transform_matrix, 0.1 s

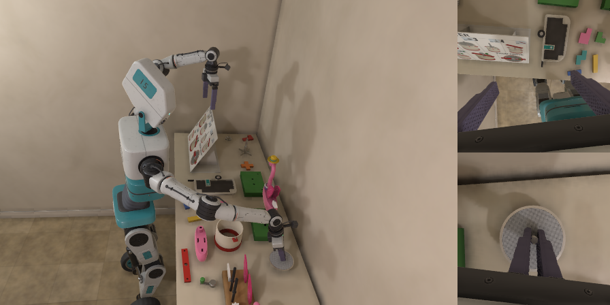R 587 -583 62, 31 -15 -94, -43 -90 0, 11. L 414 152 516, 0 0 -100, 0 -100 0, 128. Base. Camera -132 -1407 1343, 34 75 -57, 93 -34 11
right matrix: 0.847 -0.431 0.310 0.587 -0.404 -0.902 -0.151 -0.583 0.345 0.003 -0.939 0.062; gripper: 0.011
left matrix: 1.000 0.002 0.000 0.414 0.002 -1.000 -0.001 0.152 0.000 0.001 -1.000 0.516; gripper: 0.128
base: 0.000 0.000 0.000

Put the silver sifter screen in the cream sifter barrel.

right matrix: 0.867 -0.383 0.317 0.574 -0.359 -0.924 -0.135 -0.587 0.345 0.003 -0.939 0.111; gripper: 0.000
left matrix: 1.000 0.002 0.001 0.413 0.002 -1.000 -0.001 0.152 0.001 0.001 -1.000 0.516
